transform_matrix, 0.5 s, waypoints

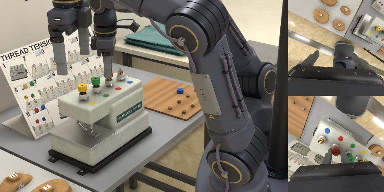R 494 -151 239, 0 0 -100, -27 96 0, 25. L 424 223 430, 0 0 -100, 0 -100 0, 110. Base. Camera -12 1118 808, 27 -86 -43, -96 -28 -3
right matrix: -0.963 -0.270 0.004 0.494 -0.270 0.963 -0.001 -0.151 -0.004 -0.002 -1.000 0.239; gripper: 0.025
left matrix: 1.000 0.000 -0.002 0.424 0.000 -1.000 0.000 0.223 -0.002 0.000 -1.000 0.430; gripper: 0.110
base: 0.000 0.000 0.000

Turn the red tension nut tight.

right matrix: -0.992 -0.123 0.002 0.494 -0.123 0.992 0.000 -0.151 -0.002 0.000 -1.000 0.238; gripper: 0.040
left matrix: 1.000 0.000 -0.001 0.424 0.000 -1.000 0.000 0.222 -0.001 0.000 -1.000 0.430
